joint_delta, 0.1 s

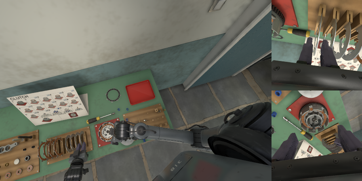R joints -9 7 -43 107 -7 -76 7, 307 45 981, 21 26 -94, -70 71 5, 94. L joints -18 31 -18 87 -11 -13 23, 400 274 867, 65 -27 -71, 38 92 0, 22. Torso joints 667. Base. Head -39 69. Camera 203 -36 1774, 28 -23 -93, -64 -77 0

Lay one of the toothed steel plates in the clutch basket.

R500500501500500500500500 L501499500498500501500478 B500500500
